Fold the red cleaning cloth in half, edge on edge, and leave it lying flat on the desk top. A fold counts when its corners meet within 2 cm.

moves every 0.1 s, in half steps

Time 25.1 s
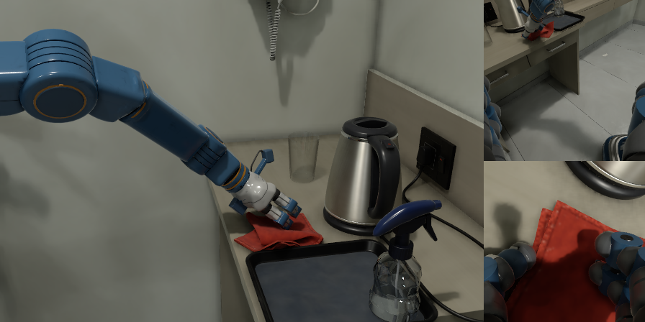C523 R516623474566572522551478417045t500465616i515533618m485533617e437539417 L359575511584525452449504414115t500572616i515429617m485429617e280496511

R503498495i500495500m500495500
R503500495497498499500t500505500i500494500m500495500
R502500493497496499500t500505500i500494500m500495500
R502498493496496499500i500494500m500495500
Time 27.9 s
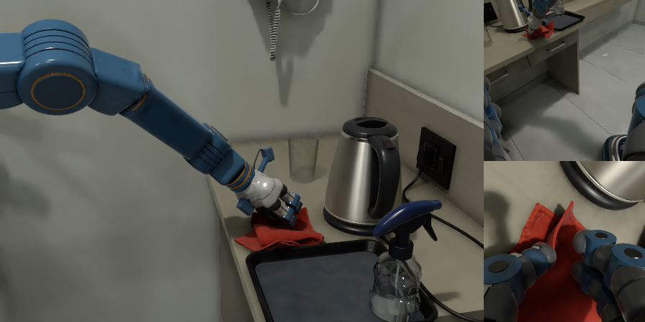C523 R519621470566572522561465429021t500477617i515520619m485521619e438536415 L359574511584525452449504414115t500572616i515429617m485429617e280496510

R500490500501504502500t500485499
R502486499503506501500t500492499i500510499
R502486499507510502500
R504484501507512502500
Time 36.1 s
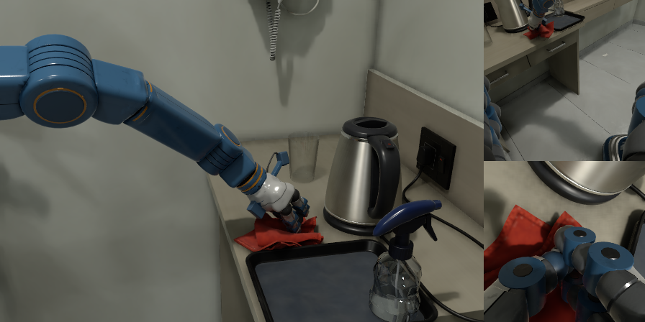C523 R525621466568572515553465423000t500494615i519505617m479505618e437541416 L359575511584525452449504414115t500572616i515429617m485429617e280496510

Rt500468502m507527501
Ri497521500
Rt500488498i498513499m502514499
Rt500495499
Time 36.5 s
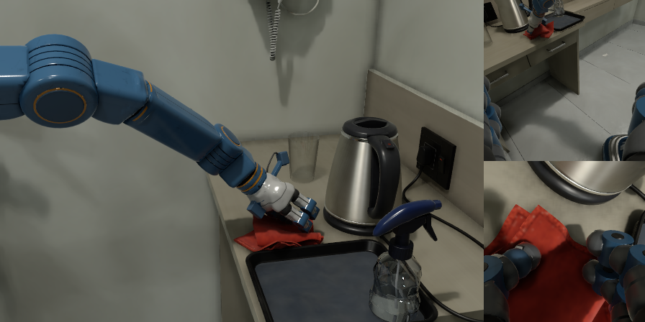C523 R525621466568572515553465423038t500468616i516528618m485529618e437541416 L359575511584525452449504414115t500572616i515429617m485429617e280496510

hold
Ri500503500m500502500
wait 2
R499498498
R499496498
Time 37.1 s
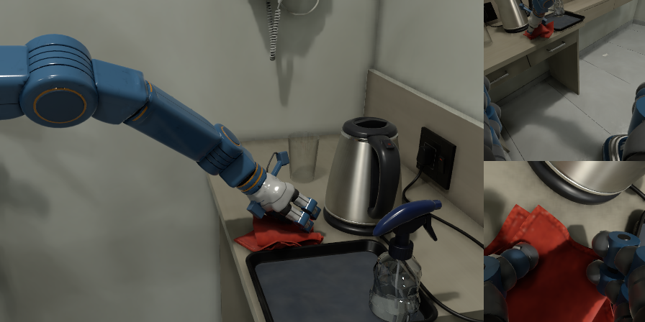C523 R525621466568572515553465423042t500467616i515532617m485531618e437541416 L359575511584525452449504414115t500572616i515429617m485429617e280496510

R500496500
R498494501
R496492501503498501500
R496488501504496501500
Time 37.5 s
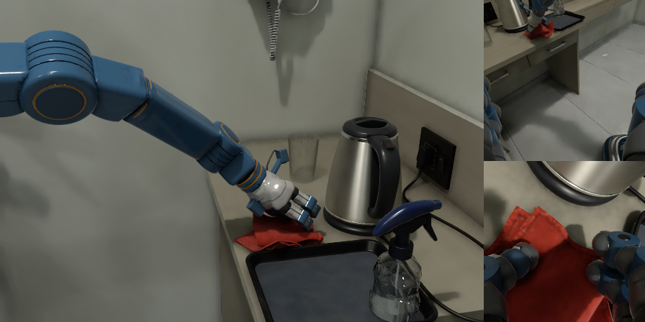C523 R524620466568572516554466423042t500467616i515532617m485531618e437539415 L359575511584525452449504414115t500572616i515429617m485429617e280496510

R494486502505494503500
R493484504508492504500
R489486506509490503500
R489484504512488505500
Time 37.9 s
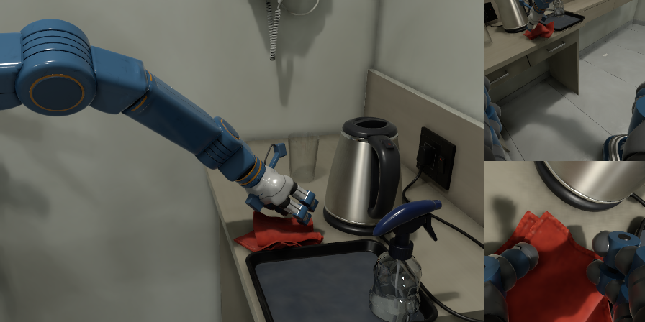C523 R523617467565572524559471424042t500467616i515532617m485531618e438535412 L359575511584525452449504414115t500572616i515429617m485429617e280496511

R487484506515486506500
R488486508513488506500
R487490506511488507500
R487492506511488507500
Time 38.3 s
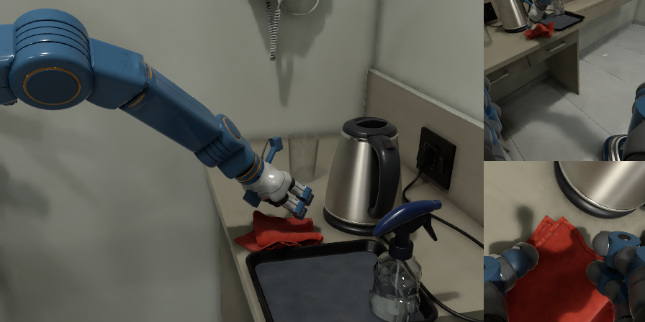C523 R520614469559572536567481428042t500467616i515532617m485531618e439532407 L359575511584525452449504414115t500572616i515429617m485429617e280496511

R489494506511490507500
R494494502508494504500
hold
hold
